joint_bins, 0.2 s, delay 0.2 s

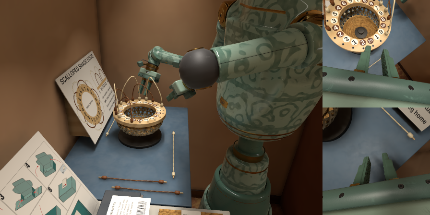R joints -3 29 27 95 86 -103 -30, 378 -462 110, 39 29 -87, 66 -75 5, 26. L joints 84 5 -115 120 42 -66 97, 304 -131 229, 34 -61 -72, -87 -49 0, 24. Torso joints 450. Base. Camera 543 760 651, -19 -87 -46, -98 20 3

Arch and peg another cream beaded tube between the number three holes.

128 128 128 127 128 128 128 59 128 128 128 127 128 129 128 55 128 128 128 128
